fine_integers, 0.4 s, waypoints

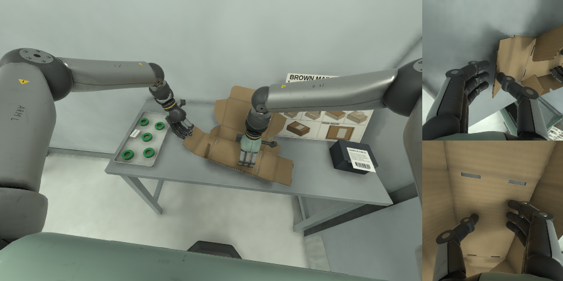R 533 -95 21, 0 2 -100, -100 6 1, 50, tips 0 -35 145, 23 35 147, 0 33 146, -23 33 146. L 617 182 45, -11 -38 -92, -25 -88 40, 11, tips 0 15 145, 23 -14 147, 0 -14 147, -23 -14 147. Base. Camera 128 10 619, 62 7 -78, 12 -99 0
53340,-9497,2090,-21491,22778,266,4995,0,-3506,14537,2303,3504,14674,0,3259,14614,-2303,3303,14636,61671,18174,4548,27129,-3757,-885,1141,0,1545,14462,2303,-1438,14669,0,-1366,14684,-2303,-1373,14671,0,0,0

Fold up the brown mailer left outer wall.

53046,-9341,484,-21257,22614,490,5016,0,-3534,14425,2303,4076,14977,0,3281,14612,-2303,3279,14639,60826,14879,3583,27094,-3709,-871,1185,0,1610,14510,2303,-1442,14655,0,-1329,14692,-2303,-1426,14701,-15,-39,-10
